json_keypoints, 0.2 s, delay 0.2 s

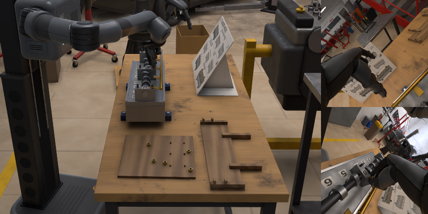R 473 62 192, 7 17 -98, -55 83 10, 5, tips 18 36 123, 24 57 124, 6 57 124, -14 43 56. L 541 239 314, 1 0 -100, -100 0 -1, 70, tips 17 13 122, 29 -105 124, 6 -43 74, -13 -40 66. Base. Camera 927 -1641 865, -21 87 -45, 97 24 0
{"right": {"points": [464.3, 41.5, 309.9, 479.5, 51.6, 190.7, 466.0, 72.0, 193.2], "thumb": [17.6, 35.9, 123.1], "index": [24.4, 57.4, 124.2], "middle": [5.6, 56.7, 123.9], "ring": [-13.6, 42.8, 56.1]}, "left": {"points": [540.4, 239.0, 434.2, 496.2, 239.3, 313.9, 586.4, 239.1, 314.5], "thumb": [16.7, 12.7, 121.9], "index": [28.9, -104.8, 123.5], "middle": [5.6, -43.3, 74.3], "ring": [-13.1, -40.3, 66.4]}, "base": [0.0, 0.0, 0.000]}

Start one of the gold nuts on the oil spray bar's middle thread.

{"right": {"points": [464.1, 41.8, 310.6, 477.9, 53.5, 191.5, 466.8, 70.0, 193.5], "thumb": [17.5, 51.4, 118.1], "index": [23.4, 48.8, 121.2], "middle": [5.6, 49.7, 120.9], "ring": [-13.4, 42.6, 56.3]}, "left": {"points": [539.4, 239.0, 434.8, 495.1, 239.2, 314.5, 585.5, 239.0, 315.2], "thumb": [16.8, 12.5, 122.0], "index": [29.2, -104.9, 123.5], "middle": [5.6, -43.6, 74.1], "ring": [-13.3, -40.3, 65.9]}, "base": [0.1, 0.0, 0.000]}
